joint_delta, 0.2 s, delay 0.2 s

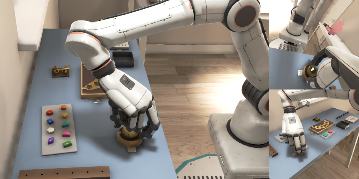R joints -12 27 79 -29 133 167, 517 152 48, -1 -2 -100, -91 41 0, 62, tips 22 25 177, 33 108 178, 9 108 178, -14 57 94, -30 55 84. Torso joints 292. Base. Camera 596 865 684, -9 -81 -57, -100 6 8

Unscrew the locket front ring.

R504499501507498496496t500504500i500497500m500496500r500500500l500500500 B500500500
